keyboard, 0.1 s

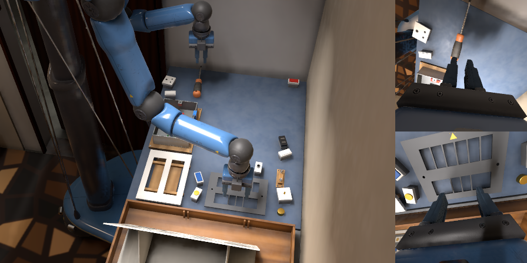R 127 1324 890, 0 100 0, 99 0 -16, 62. L 14 1233 1465, -1 100 0, 100 1 0, 19. Base. Camera 2214, 0 75 66, 100 0 0

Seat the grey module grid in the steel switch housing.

R> d1 f3 s1
